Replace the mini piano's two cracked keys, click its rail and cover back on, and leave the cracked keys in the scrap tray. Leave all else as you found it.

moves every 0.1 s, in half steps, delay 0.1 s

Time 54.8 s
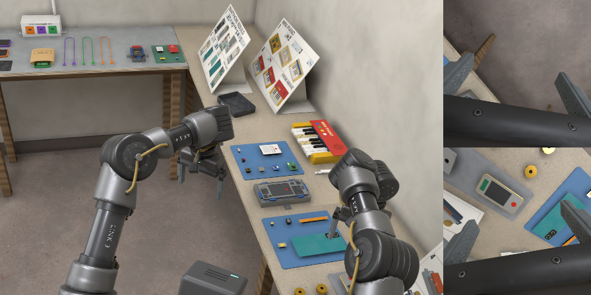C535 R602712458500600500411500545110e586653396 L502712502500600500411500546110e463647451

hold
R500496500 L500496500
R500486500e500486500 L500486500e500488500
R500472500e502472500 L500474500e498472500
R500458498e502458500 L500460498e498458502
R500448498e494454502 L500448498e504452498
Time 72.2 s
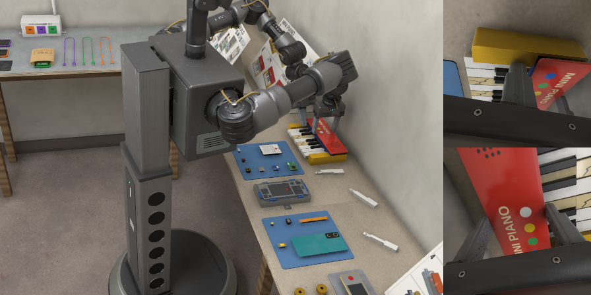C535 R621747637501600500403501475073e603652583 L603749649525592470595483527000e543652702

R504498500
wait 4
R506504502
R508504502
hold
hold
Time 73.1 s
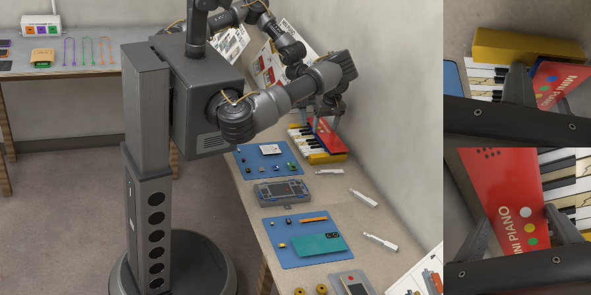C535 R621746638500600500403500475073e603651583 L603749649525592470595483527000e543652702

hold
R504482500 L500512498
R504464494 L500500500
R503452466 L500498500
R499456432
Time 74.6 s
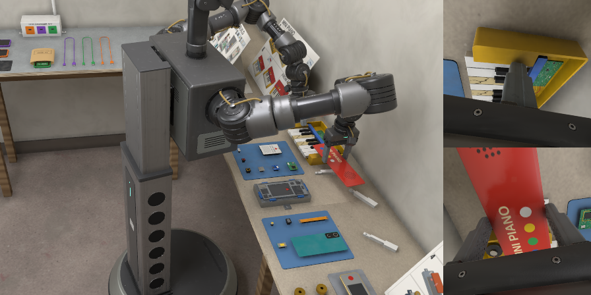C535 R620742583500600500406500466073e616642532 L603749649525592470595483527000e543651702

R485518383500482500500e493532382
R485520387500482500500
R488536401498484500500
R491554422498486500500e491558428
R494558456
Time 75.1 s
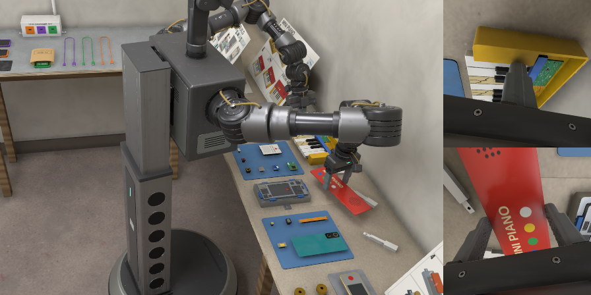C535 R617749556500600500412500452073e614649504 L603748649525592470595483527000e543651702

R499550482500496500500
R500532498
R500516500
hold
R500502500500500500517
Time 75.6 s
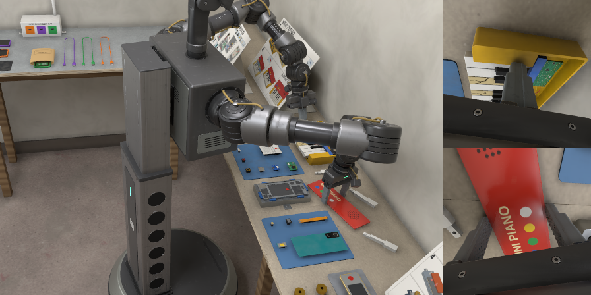C535 R616758552500600500414500450073e614659499 L603749649525592470595483527000e543651702

hold
hold
hold
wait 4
R496498502
hold
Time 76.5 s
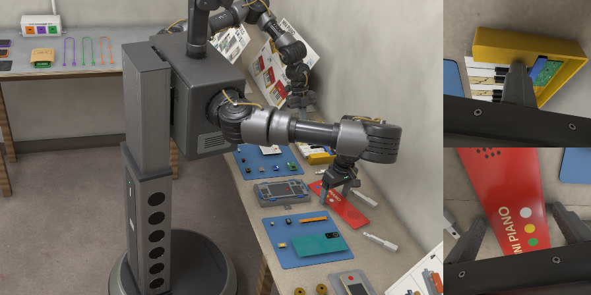C535 R616758552500600500414500450090e614659499 L603749649525592470595483527000e543651702

R496498500
hold
hold
hold
R500480502500502500460
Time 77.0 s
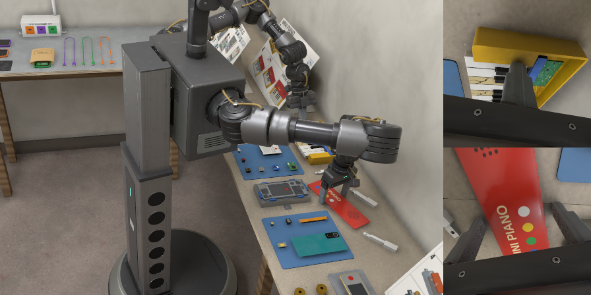C535 R616758552500600500414500450090e614659499 L603749649525592470595483527000e543651702

R500460510500502500460
R498448540500504500460
R497450574500506500460
R498462604500510500500
R497478618498510500500e521478617
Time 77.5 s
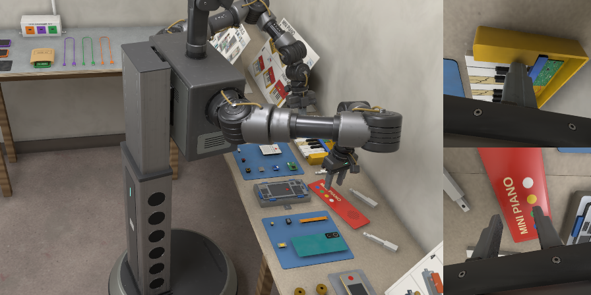C535 R616748561500600500412500453034e615653504 L603749649525592470595483527000e543651702

R497488620500510500500e515486621
R495488620500510500500e507488620
R495488618500510500500e501492612
R497486622500510500500e493492618
R497488620500510500500
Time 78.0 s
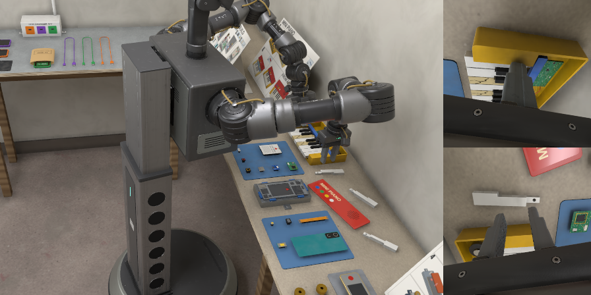C535 R615745591500600499408500461030e618650533 L603749649525592470595483527000e543651702

R497488622502510500500
R497488618502510500500
R497488618502508500500
R497492614500508498500
R496498608500508498500
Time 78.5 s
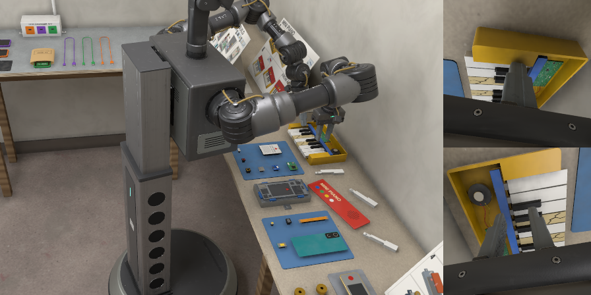C535 R615742621499600500405499468030e613650561 L603749649525592470595483527000e543651702

R497508582500508498500
R498516552
R501514522502502500500
hold
hold
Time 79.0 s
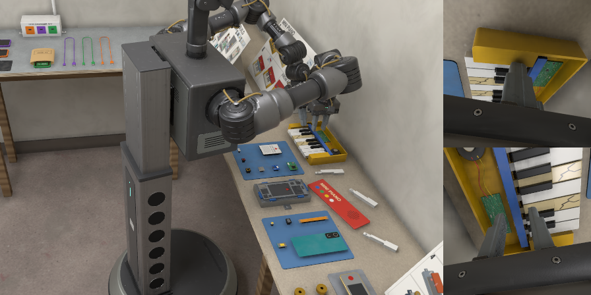C535 R614744636500600500404500473030e606654578 L603749649525592470595483527000e543651702

hold
hold
R502514500e498500504 L498500498500498500500
R506530500e498510508 L498502496500496500500
R504536500e500522508
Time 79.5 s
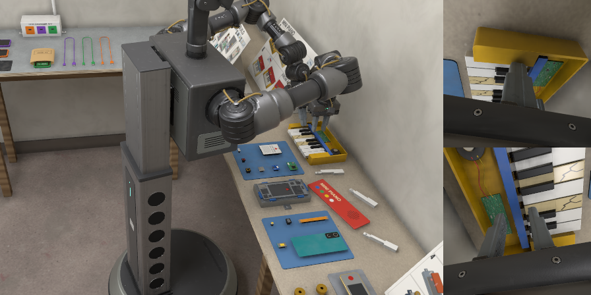C535 R615746636500600500404500473030e606654578 L603749649525592470595483528000e543651702

R502530500
R500520502 L500500500
R500512500
hold
hold
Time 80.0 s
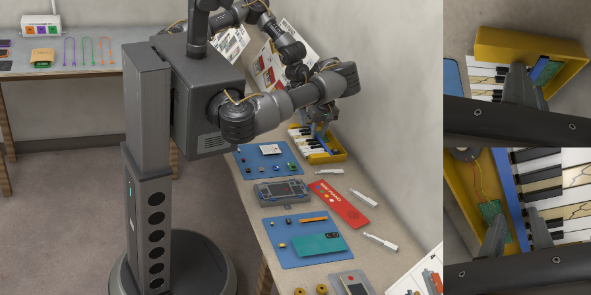C535 R615752636500600500404500473030e606658580 L603749649525592471594484529000e543652702

R500500500500500500470
hold
hold
hold
hold
hold
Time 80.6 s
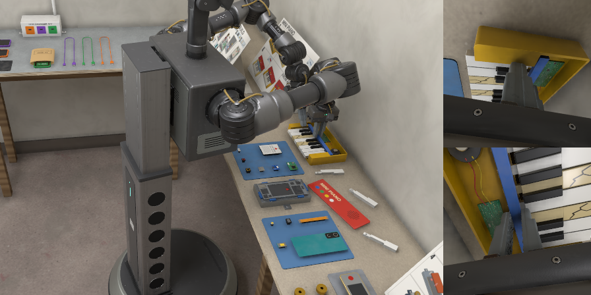C535 R615752636500600500404500473013e606658580 L603749649525592471594483529000e543652702

L500502500
L500512498
L502522496
L502524496
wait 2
R500496502
R500492500
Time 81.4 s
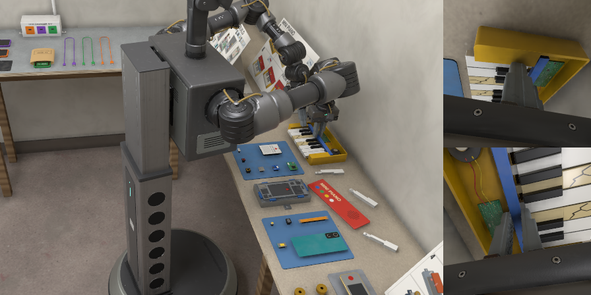C535 R615752636500600500404500473013e607659580 L603749649525592471594483529000e543652702

R500486500 L502524496
R500486500
R502488502
R504490500
R504492500
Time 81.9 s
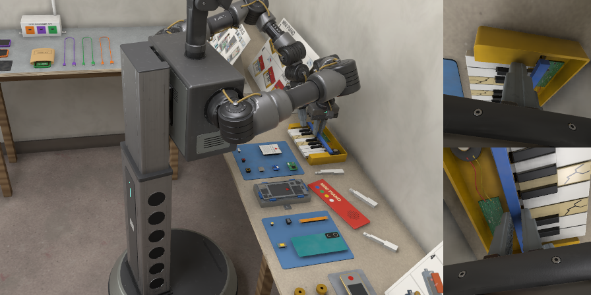C535 R614748636500600500404500473013e606657579 L603749649525592471594483529000e543652702

hold
hold
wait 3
R506504500
R508504500
hold
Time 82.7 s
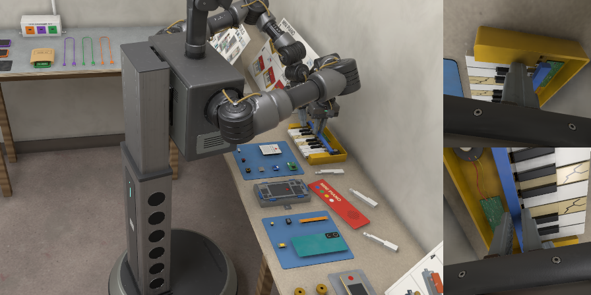C535 R615748636500600500404500473013e606656579 L603749649525592471594483529000e543652702

hold
hold
R504482500 L500512498
R504462498 L500500500
R505442476 L500498500
R494438454500496500500
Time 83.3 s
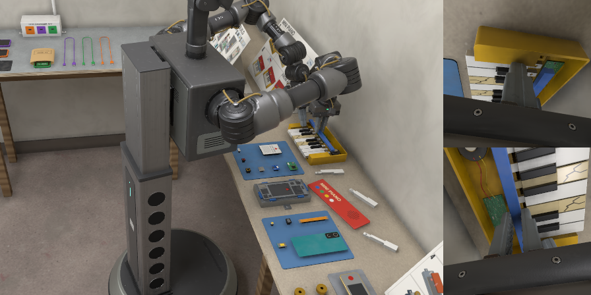C535 R616744636500600500404500473013e606654578 L603749649525592471594484529000e543652702

R452454450500472500500 L498498498
R405484462500446500500e505466470
R375504481498428500500e492476502
R368510499498424500500e481484529
R365516512498420502500e472494551
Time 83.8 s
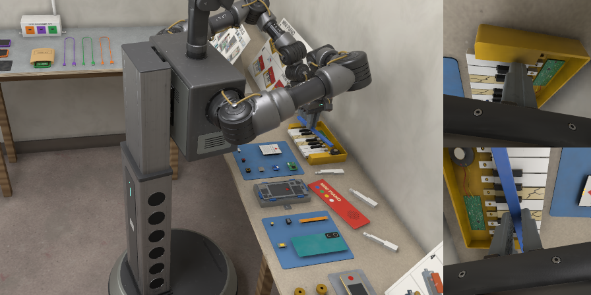C535 R601736627501600501416501446013e608644570 L603748648525592471594483529000e543652702

R369518521498420502500e463498565
R371520527500420502500e453502574
R371522533500420502500
R374526537500422500500
R378534537500422500500
